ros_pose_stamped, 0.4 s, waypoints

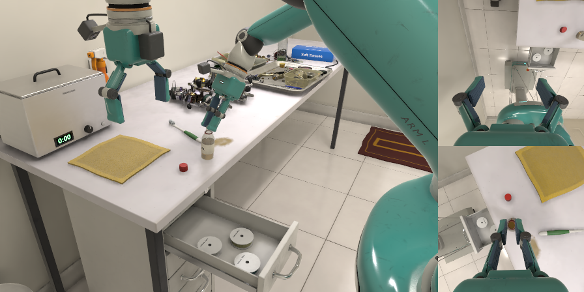R 652 -138 351, 21 49 -85, 92 -38 0, 15. L 582 173 511, 0 0 -100, 0 -100 0, 96. Camera 199 549 724, 46 -75 -47, -85 -53 0
right_pose: {position: {x: 0.6522, y: -0.1380, z: 0.3510}, orientation: {x: -0.799, y: -0.534, z: -0.231, w: 0.152}}
right_gripper: {position: 0.0153}
left_pose: {position: {x: 0.5824, y: 0.1729, z: 0.5111}, orientation: {x: -1.000, y: 0.000, z: 0.001, w: 0.000}}
left_gripper: {position: 0.0960}

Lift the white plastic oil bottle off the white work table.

right_pose: {position: {x: 0.6507, y: -0.1382, z: 0.3524}, orientation: {x: -0.799, y: -0.534, z: -0.232, w: 0.151}}
right_gripper: {position: 0.0117}
left_pose: {position: {x: 0.5822, y: 0.1729, z: 0.5112}, orientation: {x: -1.000, y: 0.000, z: 0.000, w: 0.000}}
